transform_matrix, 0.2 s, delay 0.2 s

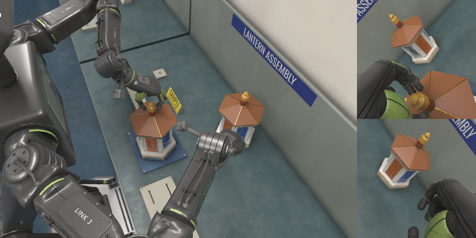R 501 -259 1010, 0 0 -100, 87 50 0, 17, tips 17 24 106, 17 69 108, 6 43 74, -10 40 66, -21 39 59. L 371 3 1010, 0 0 -100, -98 22 0, 33, tips 14 -23 124, 23 -71 125, 6 -71 125, -10 -40 66, -21 -39 59. Base. Camera 218 -588 1731, 24 56 -80, 92 -40 0
right matrix: -0.498 0.867 -0.001 0.501 0.867 0.498 0.000 -0.259 0.000 -0.001 -1.000 1.010; gripper: 0.017; thumb: 0.017 0.024 0.106; index: 0.017 0.069 0.108; middle: 0.006 0.043 0.074; ring: -0.010 0.040 0.066; little: -0.021 0.039 0.059
left matrix: -0.219 -0.976 -0.003 0.371 -0.976 0.219 -0.005 0.003 0.006 0.002 -1.000 1.010; gripper: 0.033; thumb: 0.014 -0.023 0.124; index: 0.023 -0.071 0.125; middle: 0.006 -0.071 0.125; ring: -0.010 -0.040 0.066; little: -0.021 -0.039 0.059
base: 0.000 0.000 0.000

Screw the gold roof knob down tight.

right matrix: -0.498 0.867 -0.001 0.502 0.867 0.498 0.001 -0.259 0.001 -0.001 -1.000 1.010; thumb: 0.016 0.024 0.106; index: 0.017 0.070 0.108; middle: 0.007 0.043 0.074; ring: -0.010 0.040 0.065
left matrix: 0.544 -0.839 -0.003 0.371 -0.839 -0.544 0.001 0.002 -0.002 0.002 -1.000 1.010; thumb: 0.015 -0.023 0.124; index: 0.023 -0.071 0.126; little: -0.021 -0.040 0.059
